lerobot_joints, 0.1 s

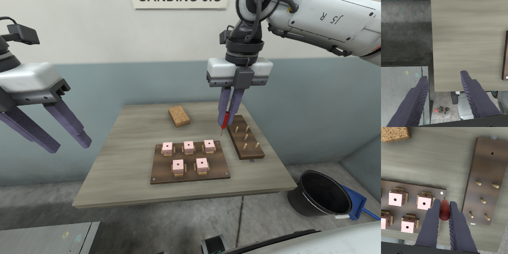R joints 111 43 -88 106 -70 101 -108, 413 -180 118, -1 1 -100, -12 -99 -1, 16. L joints 113 50 -85 110 113 -106 63, 389 218 138, 0 0 -100, 0 -100 0, 57. Torso joints 196. Base. Head -12 44. Camera 150 -17 369, 70 -15 -69, -21 -98 0
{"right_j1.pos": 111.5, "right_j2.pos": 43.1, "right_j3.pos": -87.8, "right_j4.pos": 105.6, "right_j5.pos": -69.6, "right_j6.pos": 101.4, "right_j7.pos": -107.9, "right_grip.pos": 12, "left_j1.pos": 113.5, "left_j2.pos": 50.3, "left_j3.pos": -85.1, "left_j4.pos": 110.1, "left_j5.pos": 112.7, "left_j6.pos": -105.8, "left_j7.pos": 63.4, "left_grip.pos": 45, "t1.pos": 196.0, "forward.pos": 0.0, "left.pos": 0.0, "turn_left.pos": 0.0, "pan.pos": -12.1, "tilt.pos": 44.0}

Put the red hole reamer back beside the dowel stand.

{"right_j1.pos": 109.5, "right_j2.pos": 45.6, "right_j3.pos": -88.6, "right_j4.pos": 99.5, "right_j5.pos": -73.7, "right_j6.pos": 102.5, "right_j7.pos": -116.9, "right_grip.pos": 0, "left_j1.pos": 113.5, "left_j2.pos": 50.3, "left_j3.pos": -85.1, "left_j4.pos": 110.0, "left_j5.pos": 112.7, "left_j6.pos": -105.8, "left_j7.pos": 63.4, "left_grip.pos": 45, "t1.pos": 196.1, "forward.pos": -0.1, "left.pos": 0.0, "turn_left.pos": 0.0, "pan.pos": -12.0, "tilt.pos": 44.0}
